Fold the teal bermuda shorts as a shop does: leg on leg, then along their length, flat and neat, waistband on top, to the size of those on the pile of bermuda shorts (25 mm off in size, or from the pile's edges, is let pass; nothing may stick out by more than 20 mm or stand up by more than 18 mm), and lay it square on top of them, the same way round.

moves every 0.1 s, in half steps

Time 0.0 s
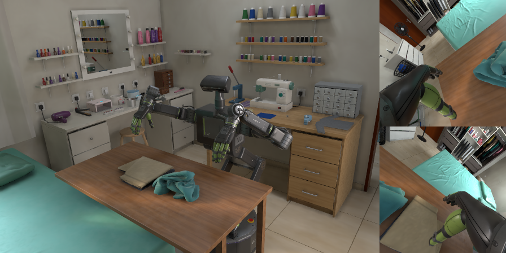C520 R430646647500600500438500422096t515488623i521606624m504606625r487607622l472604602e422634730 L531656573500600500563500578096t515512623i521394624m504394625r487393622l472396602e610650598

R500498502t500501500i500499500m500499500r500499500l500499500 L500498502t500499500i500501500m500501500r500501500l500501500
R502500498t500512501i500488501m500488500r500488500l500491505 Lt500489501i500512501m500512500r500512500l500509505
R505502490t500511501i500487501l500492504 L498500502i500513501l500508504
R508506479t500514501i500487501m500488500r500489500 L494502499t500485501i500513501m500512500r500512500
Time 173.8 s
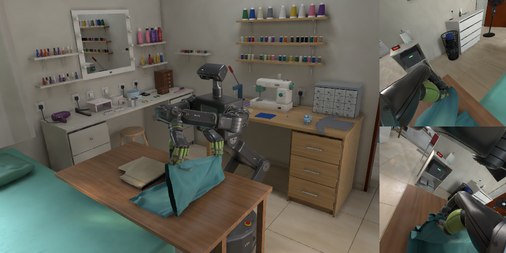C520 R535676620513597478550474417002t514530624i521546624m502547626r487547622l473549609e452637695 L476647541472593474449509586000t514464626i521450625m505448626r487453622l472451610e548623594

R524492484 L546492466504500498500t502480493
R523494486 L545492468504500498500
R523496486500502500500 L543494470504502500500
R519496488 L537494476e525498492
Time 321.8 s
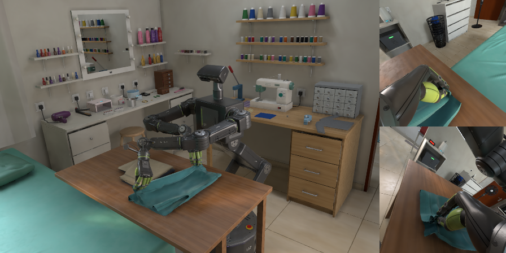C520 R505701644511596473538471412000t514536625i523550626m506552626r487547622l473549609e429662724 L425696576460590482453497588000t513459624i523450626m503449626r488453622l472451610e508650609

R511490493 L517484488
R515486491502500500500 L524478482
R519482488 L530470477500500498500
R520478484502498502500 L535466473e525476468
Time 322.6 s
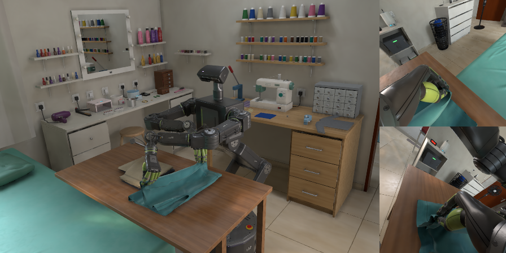C520 R512694638510597477539475411000t514536625i523550626m506552626r487547622l473549609e432656711 L437684566462591481452498588000t513459624i523450626m503449626r488453622l472451610e520644597

R524476482502498502500 L539460472500500498500
R524476482504498502500 L539460472
R524474484 L537460474500500498500
R522474484502500500500 L535460473
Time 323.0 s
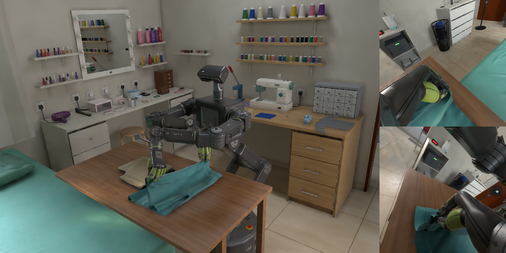C520 R518688634509597480540478411000t514536625i523550626m506552626r487547622l473549609e435651703 L446675559463591482452498588000t513459624i523450626m503449626r488453622l472451610e527640592

R522474484504500502500 L535458473500500498500e524476484
R522474484 L535458475500500498500e528474485
R522474484502498502500 L535458475
R520474484504498500500 L533458475498502498500
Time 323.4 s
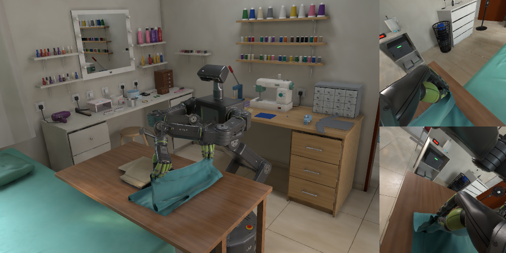C520 R522684630508598482541480411000t514536625i523550626m506552626r487547622l473549609e439646697 L452668553464592482452498588000t513459624i523450626m503449626r488453622l472451610e533635588

R521476486504500500500 L535460475498502496500
R521476486502500502500 L535460475
R522476484502498502500 L535460475500500498500
R522478484504498502500e522466476 L535464475500500498500
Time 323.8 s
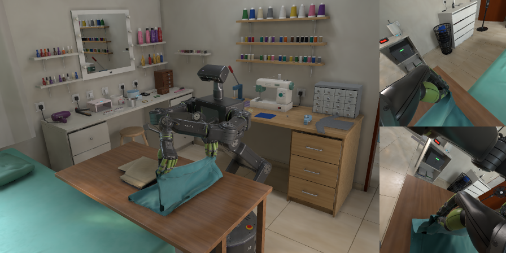C520 R527679626507599485542484411000t514536625i523550626m506552626r487547622l473549609e444641691 L461659547467593482453500588000t513459624i523450626m503449626r488453622l472451610e539632586

R521480486e522450480 L535466475500500498500
R521480486502500500500e522446484 L535468475500502496500
R522480484502498500500e524452484 L535468475
R521484486502498500500e524464484 L532474477500500496500
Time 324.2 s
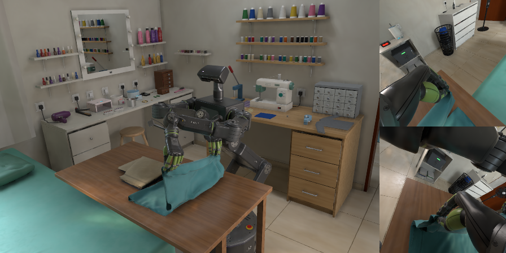C520 R531675623506599487543486411000t514536625i523550626m506552626r487547622l473549609e449631687 L468653541468593483453501588000t513459624i523450626m503449626r488453622l472451610e544630584

R517486490502498500500e520482486 L528480479
R513488493502500500500e517488488 L522482484498500498500
R509492495e515484491 L515488489
R506494499500500502500e511484495 L511490495
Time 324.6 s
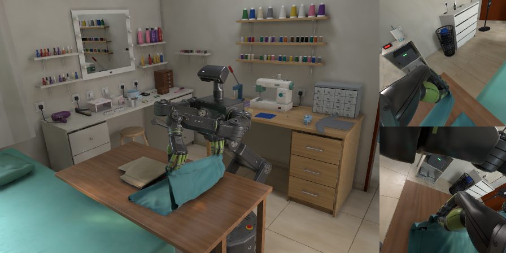C520 R534674620505599489543487411000t514536625i523550626m506552626r487547622l473549609e452627685 L473651537470594482453502588000t513459624i523450626m503449626r488453622l472451610e547628583

Re504492498
hold
hold
hold
